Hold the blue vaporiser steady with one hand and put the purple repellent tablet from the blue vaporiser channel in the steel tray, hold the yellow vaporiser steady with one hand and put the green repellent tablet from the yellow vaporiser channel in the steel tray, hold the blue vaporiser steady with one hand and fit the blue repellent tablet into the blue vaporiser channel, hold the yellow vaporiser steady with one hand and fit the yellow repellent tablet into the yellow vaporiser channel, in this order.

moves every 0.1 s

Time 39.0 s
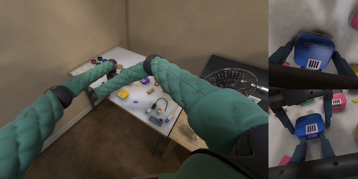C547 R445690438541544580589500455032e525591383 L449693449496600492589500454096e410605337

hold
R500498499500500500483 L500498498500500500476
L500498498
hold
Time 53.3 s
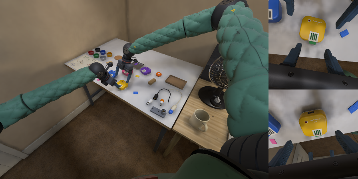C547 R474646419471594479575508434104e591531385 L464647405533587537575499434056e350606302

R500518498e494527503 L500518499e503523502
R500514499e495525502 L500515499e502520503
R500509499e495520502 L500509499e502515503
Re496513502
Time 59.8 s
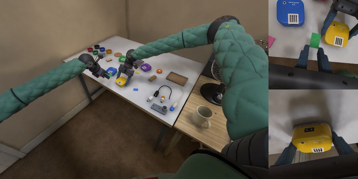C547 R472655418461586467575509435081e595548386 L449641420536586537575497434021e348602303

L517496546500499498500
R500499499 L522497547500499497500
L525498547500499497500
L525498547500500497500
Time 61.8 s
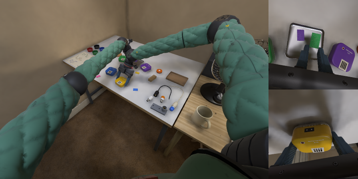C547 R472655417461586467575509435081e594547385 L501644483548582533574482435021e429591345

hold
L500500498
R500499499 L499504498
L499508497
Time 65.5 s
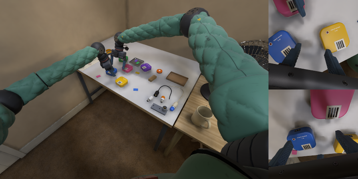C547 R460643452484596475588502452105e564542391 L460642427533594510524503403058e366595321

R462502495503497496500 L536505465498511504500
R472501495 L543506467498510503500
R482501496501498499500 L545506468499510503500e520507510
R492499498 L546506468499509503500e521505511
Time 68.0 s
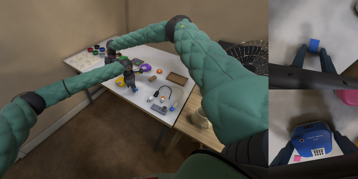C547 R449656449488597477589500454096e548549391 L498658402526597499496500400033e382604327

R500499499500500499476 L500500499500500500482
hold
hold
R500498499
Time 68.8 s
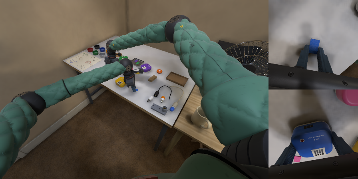C547 R449656450489597477589500455080e548549392 L498658402526597499496500400021e382604327

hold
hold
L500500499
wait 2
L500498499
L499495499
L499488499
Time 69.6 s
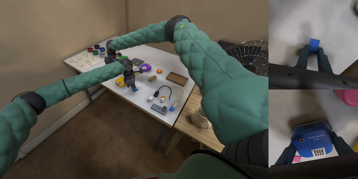C547 R449656449489597477589500455080e548549391 L498657402526597499496500400021e382604327

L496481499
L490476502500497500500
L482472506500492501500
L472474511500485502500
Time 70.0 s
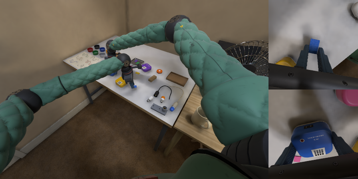C547 R449656449489597477589500455080e548549391 L495650402526597500500500400022e379600327

L462480515499480502500e483489496
L454485520499475502500
L451490523500473501500
L449494524501471501500
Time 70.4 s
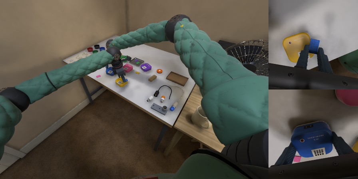C547 R449655449489597477589500455080e548548391 L476642411521597508536499407021e370595324

L449498523501471501500
L449500523501470500500
L449502524501470499500e487503489
L454507522502473499500e490504491
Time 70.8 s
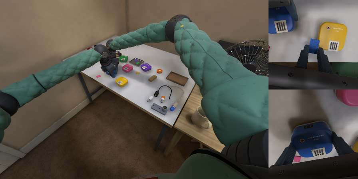C547 R449656449489597477589500455080e549548391 L455642422516597517572500430021e362595318

L460509521502476499500
L470512518502482499500
L482512514501489499500
L494511510501495500500
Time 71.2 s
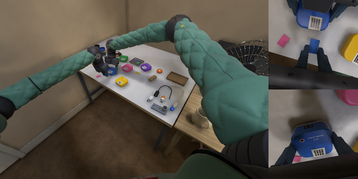C547 R449655449489597477589500455080e549548391 L443647429513597522587500451021e360597316

L502508507501498500500
L504505504
L502502502
hold
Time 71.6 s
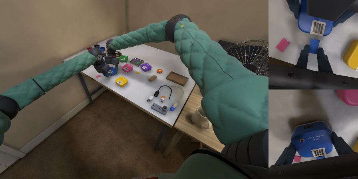C547 R449655449489597477589500455080e549548391 L443650432512597523589500454021e362599317

hold
L500498500
L501498501
L502498503500499500500
L503498504
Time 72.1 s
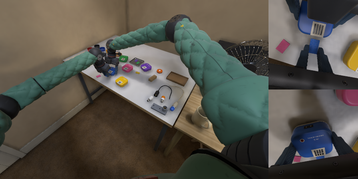C547 R450655449489597477589500455080e549548391 L443650433512597523589500454021e363599317

L503498504
L503498504
L502498503
L501498502
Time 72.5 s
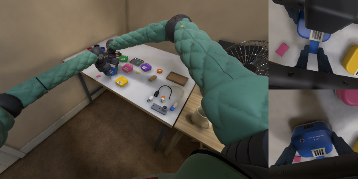C547 R449655449489597477589500455080e549548391 L444650435512597523589500454021e365598319

hold
hold
hold
L501498501
L502498503
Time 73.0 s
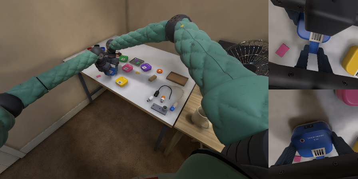C547 R449655449489597477589500454080e549548391 L444650436512597523589500454021e365598319

L503498503
L502499503500500500510
L501499502500500500508
hold
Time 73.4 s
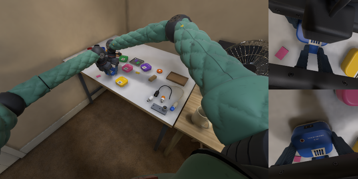C547 R449655449489597477589500454080e549548391 L445651438512597523589500454022e367598320

L500498499
L500498498
L499498496
L497499493
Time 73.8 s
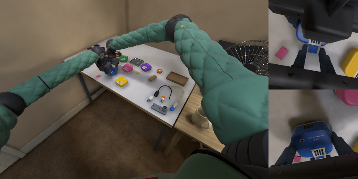C547 R449655449489597477589500455080e549548391 L445650437512597523589500454029e366598320

L495501490
L495503489
L495503490500499500500
L496502492
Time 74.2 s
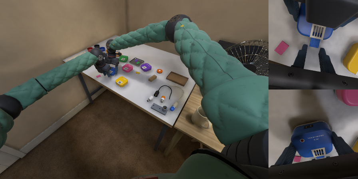C547 R449655449489597477589500455080e549548391 L443652434512597523589500455029e363600317

L498500495
hold
hold
L500499499500500500484
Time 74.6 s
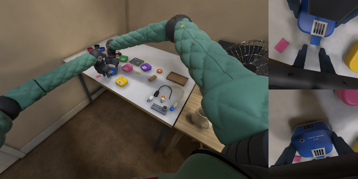C547 R449655449489597477589500455080e549548391 L443652433512597523589500455029e362600317

hold
hold
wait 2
L501498501
L502498503e509498507
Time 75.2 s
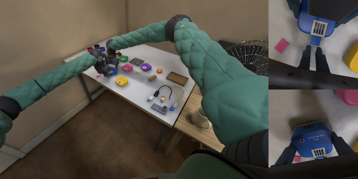C547 R449655449489597477589500455080e549548391 L443653433512597523589500455013e363600317

L503498505
L504498505
L504499505
L503498505
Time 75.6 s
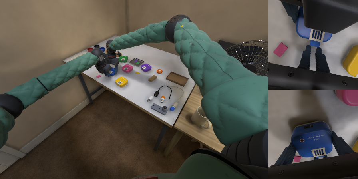C547 R449656449489597477589500455080e549549391 L444653435512597523589500455013e365599319

L502498504
hold
hold
hold
L499498498
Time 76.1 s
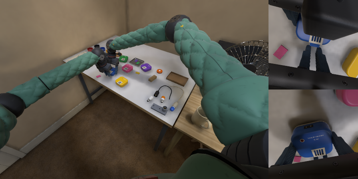C547 R449656449489597477589500455080e549549391 L445653437512597523589500455013e366599320

R500498498500500500522 L498496496
L497492492
L497488487500501500540
L500484479500502500540
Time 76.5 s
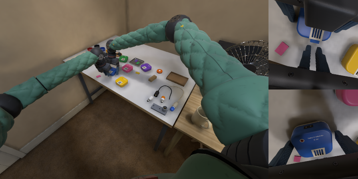C547 R449656449489597477589500455102e549548391 L444650434512597523589500455013e363598318

L506482472500503500540
L514484464500505501540
R500497499 L521487459499507501540e493500495
R500495500 L527490457498509501540e497500498
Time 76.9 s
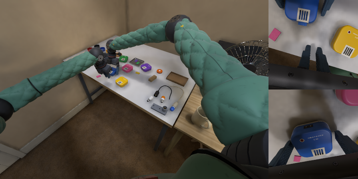C547 R450655449489597477589500455102e549548391 L449644420512597522586501449025e358597314

R500491500 L530491461498511501533e502500502
R501483501 L535493473498516502500
R501476501500501500503 L539495486498522503500
R499468499 L544496500498529502500
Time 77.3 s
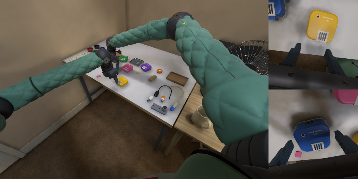C547 R450649450488597477589500454105e550545391 L463642409514598517572502430058e361596317

R496463494500500500500 L547498509497534502500
R491458489 L547498514498535501500
R487455484 L547498516498536500500
R486457483e489481497 L541499520499534499500
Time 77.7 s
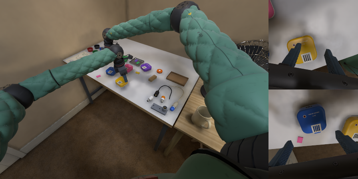C547 R446633446488597477589500454105e552535390 L483641414518598505529500404058e377593329

R487462484e488486498 L536500526500531498500
R489472487e489495499 L528503534500527498500
R493482491e490501500 L521505541500524498500
R497491496 L515507547500522497500
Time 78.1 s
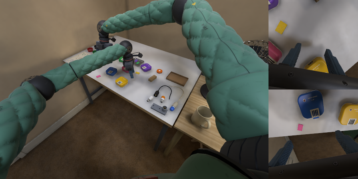C547 R442622442488597477589500454105e551528389 L496643429521598495488498401058e397590339

L512507549501520497500
L509507545501518497500
L508504539501515498500
L504502526502510499500
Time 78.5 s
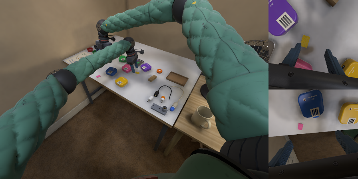C547 R441621441488597477589500454105e551527388 L500647448523597488461498408058e421587345

L503500515502506499500
L499499506
L499499501501501500500
hold
